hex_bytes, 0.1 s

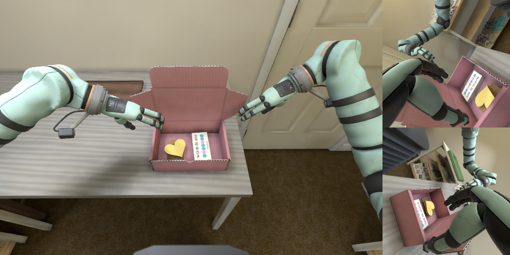R 173 357 325, -33 93 17, -86 -23 -45, 69, tips 13 -2 104, 18 80 105, 3 81 105. L -118 361 284, 29 93 23, -95 27 13, 70, tips 12 2 104, 18 -81 105, 3 -81 105. Base. Head 0 43. Camera 1334, 0 79 61, 100 0 0

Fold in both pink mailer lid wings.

7737E47A378075E7B521280080080080080080080080080073A8857778B07878D320D800800800800800800800800800800800800800800
